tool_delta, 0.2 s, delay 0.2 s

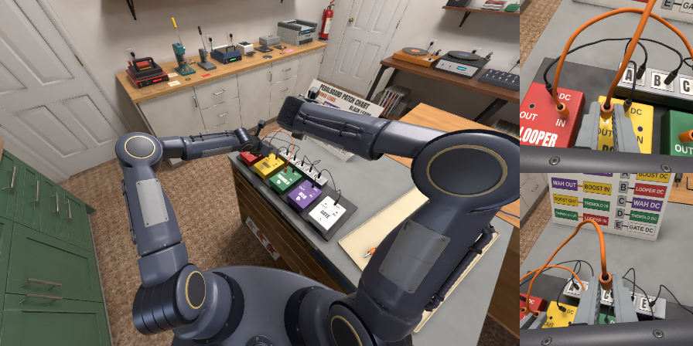R 172 389 531, 40 67 62, 85 -1 -53, 13. L 39 560 616, 47 70 54, 75 2 -66, 13. Base. Camera 687, 0 77 64, 100 0 0

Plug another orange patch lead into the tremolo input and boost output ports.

R501503501500500500487 L500502500500500500487 B500500500
